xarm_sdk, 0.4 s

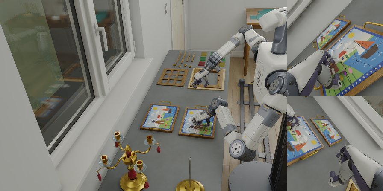R 422 -305 123, 0 0 -100, 96 28 0, 33, tips 15 14 109, 15 80 110, 7 44 74, -10 40 66, -21 39 59. L 423 -10 17, 0 0 -100, -97 26 0, 25, tips 16 -19 107, 16 -74 108, 6 -45 63, -10 -43 56, -22 -42 50. Base. Camera 473 1370 1126, 17 -83 -53, -98 -15 -9
right.set_servo_cartesian([422.4, -305.3, 122.6, 179.7, -0.1, 106.2])
right.set_gripper_position(291)
right.move_thumb(15.0, 13.8, 109.0)
right.move_index(15.4, 79.8, 109.6)
right.move_middle(6.7, 43.6, 73.8)
right.move_ring(-10.0, 40.0, 65.8)
right.move_little(-21.4, 39.2, 59.4)
left.set_servo_cartesian([422.9, -10.0, 17.1, -179.8, 0.0, -104.8])
left.set_gripper_position(223)
left.move_thumb(16.2, -19.1, 106.6)
left.move_index(16.3, -73.5, 108.2)
left.move_middle(6.2, -45.1, 62.7)
left.move_ring(-10.2, -43.1, 56.1)
left.move_little(-21.9, -42.0, 50.5)
base.move(0.0, 0.0, 0.0)

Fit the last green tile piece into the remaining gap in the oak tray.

right.set_servo_cartesian([423.0, -305.2, 122.5, 179.8, -0.1, 106.2])
right.set_gripper_position(295)
right.move_thumb(14.9, 13.6, 109.0)
right.move_index(14.9, 79.9, 109.6)
right.move_middle(6.7, 44.3, 73.3)
right.move_ring(-10.0, 39.9, 65.8)
right.move_little(-21.1, 39.2, 58.9)
left.set_servo_cartesian([422.7, -10.1, 21.1, -180.0, -0.9, -101.8])
left.set_gripper_position(89)
left.move_thumb(16.7, -30.5, 103.7)
left.move_index(18.3, -60.8, 103.5)
left.move_middle(6.2, -44.3, 63.2)
left.move_ring(-10.4, -43.3, 56.1)
left.move_little(-21.5, -42.0, 50.4)
base.move(0.0, -0.1, 0.0)
